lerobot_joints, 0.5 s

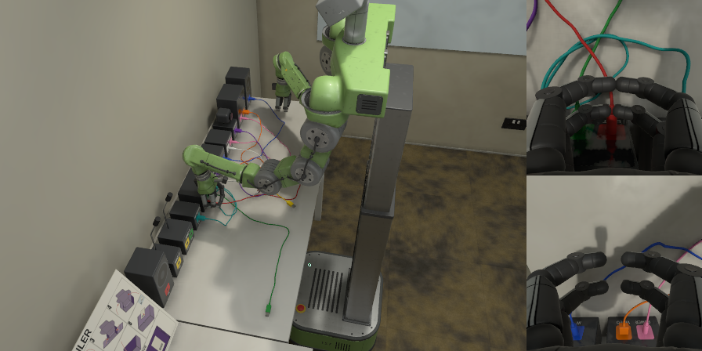R joints 50 -4 41 68 131 133 -9, 355 -522 925, 0 0 -100, -1 100 0, 14, tips 19 -15 131, 18 15 131, -18 15 131, -18 -15 131. L joints -11 13 28 55 127 142 46, 492 106 893, -25 0 -97, -1 100 0, 0, tips 18 8 130, 18 -6 130, -18 -11 131, -18 6 132. Torso joints 822. Base. Camera -32 1261 2249, 20 -69 -70, -97 -24 -4
{"right_j1.pos": 49.7, "right_j2.pos": -3.9, "right_j3.pos": 41.2, "right_j4.pos": 68.4, "right_j5.pos": 130.8, "right_j6.pos": 133.5, "right_j7.pos": -9.4, "right_grip.pos": 11, "right_thumb_x.pos": 18.8, "right_thumb_y.pos": -15.0, "right_thumb_z.pos": 131.0, "right_index_x.pos": 18.4, "right_index_y.pos": 15.1, "right_index_z.pos": 130.5, "right_middle_x.pos": -18.4, "right_middle_y.pos": 14.9, "right_middle_z.pos": 130.8, "right_ring_x.pos": -18.4, "right_ring_y.pos": -14.9, "right_ring_z.pos": 130.6, "left_j1.pos": -10.7, "left_j2.pos": 12.9, "left_j3.pos": 28.2, "left_j4.pos": 54.8, "left_j5.pos": 127.5, "left_j6.pos": 142.1, "left_j7.pos": 46.2, "left_grip.pos": 0, "left_thumb_x.pos": 18.4, "left_thumb_y.pos": 7.9, "left_thumb_z.pos": 130.2, "left_index_x.pos": 18.4, "left_index_y.pos": -5.8, "left_index_z.pos": 130.1, "left_middle_x.pos": -18.4, "left_middle_y.pos": -10.8, "left_middle_z.pos": 131.5, "left_ring_x.pos": -18.4, "left_ring_y.pos": 6.1, "left_ring_z.pos": 131.5, "t1.pos": 822.3, "forward.pos": 0.0, "left.pos": 0.0, "turn_left.pos": 0.0}

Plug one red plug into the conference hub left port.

{"right_j1.pos": 49.7, "right_j2.pos": -3.9, "right_j3.pos": 41.2, "right_j4.pos": 68.4, "right_j5.pos": 130.8, "right_j6.pos": 133.5, "right_j7.pos": -9.4, "right_grip.pos": 12, "right_thumb_x.pos": 18.8, "right_thumb_y.pos": -14.9, "right_thumb_z.pos": 130.3, "right_index_x.pos": 18.4, "right_index_y.pos": 15.1, "right_index_z.pos": 130.2, "right_middle_x.pos": -18.4, "right_middle_y.pos": 15.2, "right_middle_z.pos": 130.3, "right_ring_x.pos": -18.4, "right_ring_y.pos": -15.4, "right_ring_z.pos": 130.4, "left_j1.pos": -10.7, "left_j2.pos": 13.3, "left_j3.pos": 28.0, "left_j4.pos": 54.6, "left_j5.pos": 127.5, "left_j6.pos": 142.0, "left_j7.pos": 46.2, "left_grip.pos": 15, "left_thumb_x.pos": 18.4, "left_thumb_y.pos": 17.3, "left_thumb_z.pos": 131.3, "left_index_x.pos": 18.4, "left_index_y.pos": -17.0, "left_index_z.pos": 130.7, "left_middle_x.pos": -18.4, "left_middle_y.pos": -16.7, "left_middle_z.pos": 130.5, "left_ring_x.pos": -18.4, "left_ring_y.pos": 15.5, "left_ring_z.pos": 131.1, "t1.pos": 822.2, "forward.pos": 0.1, "left.pos": 0.0, "turn_left.pos": 0.0}
